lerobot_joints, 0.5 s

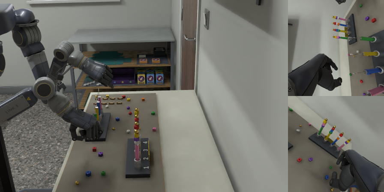R joints -91 -53 99 120 47 -79 19, 423 -318 890, 0 0 -100, 100 1 0, 14, tips 17 26 106, 17 68 108, 7 44 74, -10 40 66, -21 39 59. L joints -30 23 -10 120 -24 -92 -32, 465 38 958, 52 41 -75, -68 73 -7, 15, tips 15 -25 124, 15 -66 125, 6 -43 74, -10 -41 66, -21 -39 59. Torso joints 529. Base. Camera 631 -1270 1462, -1 92 -39, 100 0 -3
{"right_j1.pos": -90.9, "right_j2.pos": -52.9, "right_j3.pos": 99.0, "right_j4.pos": 120.2, "right_j5.pos": 47.3, "right_j6.pos": -79.3, "right_j7.pos": 19.4, "right_grip.pos": 15, "right_thumb_x.pos": 17.5, "right_thumb_y.pos": 26.4, "right_thumb_z.pos": 106.4, "right_index_x.pos": 17.2, "right_index_y.pos": 68.0, "right_index_z.pos": 108.0, "right_middle_x.pos": 6.5, "right_middle_y.pos": 43.6, "right_middle_z.pos": 73.8, "right_ring_x.pos": -9.9, "right_ring_y.pos": 40.1, "right_ring_z.pos": 65.8, "right_little_x.pos": -21.4, "right_little_y.pos": 38.8, "right_little_z.pos": 59.2, "left_j1.pos": -30.4, "left_j2.pos": 23.0, "left_j3.pos": -9.6, "left_j4.pos": 119.9, "left_j5.pos": -23.5, "left_j6.pos": -91.7, "left_j7.pos": -31.5, "left_grip.pos": 16, "left_thumb_x.pos": 15.1, "left_thumb_y.pos": -24.9, "left_thumb_z.pos": 124.0, "left_index_x.pos": 15.4, "left_index_y.pos": -66.5, "left_index_z.pos": 125.0, "left_middle_x.pos": 6.1, "left_middle_y.pos": -43.2, "left_middle_z.pos": 73.7, "left_ring_x.pos": -9.6, "left_ring_y.pos": -40.5, "left_ring_z.pos": 65.7, "left_little_x.pos": -21.0, "left_little_y.pos": -39.4, "left_little_z.pos": 59.5, "t1.pos": 528.7, "forward.pos": 0.0, "left.pos": 0.0, "turn_left.pos": 0.0}

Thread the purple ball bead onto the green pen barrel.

{"right_j1.pos": -90.8, "right_j2.pos": -52.9, "right_j3.pos": 99.0, "right_j4.pos": 120.2, "right_j5.pos": 47.3, "right_j6.pos": -79.3, "right_j7.pos": 19.4, "right_grip.pos": 15, "right_thumb_x.pos": 17.5, "right_thumb_y.pos": 26.5, "right_thumb_z.pos": 106.4, "right_index_x.pos": 17.2, "right_index_y.pos": 68.0, "right_index_z.pos": 108.0, "right_middle_x.pos": 6.5, "right_middle_y.pos": 43.7, "right_middle_z.pos": 73.4, "right_ring_x.pos": -9.9, "right_ring_y.pos": 40.0, "right_ring_z.pos": 65.8, "right_little_x.pos": -21.1, "right_little_y.pos": 38.8, "right_little_z.pos": 59.2, "left_j1.pos": -17.9, "left_j2.pos": 22.7, "left_j3.pos": 5.0, "left_j4.pos": 113.5, "left_j5.pos": -0.7, "left_j6.pos": -90.9, "left_j7.pos": -32.7, "left_grip.pos": 16, "left_thumb_x.pos": 15.1, "left_thumb_y.pos": -25.1, "left_thumb_z.pos": 124.7, "left_index_x.pos": 15.4, "left_index_y.pos": -67.9, "left_index_z.pos": 125.7, "left_middle_x.pos": 6.1, "left_middle_y.pos": -43.2, "left_middle_z.pos": 74.7, "left_ring_x.pos": -10.6, "left_ring_y.pos": -40.5, "left_ring_z.pos": 65.9, "left_little_x.pos": -21.0, "left_little_y.pos": -38.4, "left_little_z.pos": 59.6, "t1.pos": 528.7, "forward.pos": -0.2, "left.pos": 0.2, "turn_left.pos": 0.0}
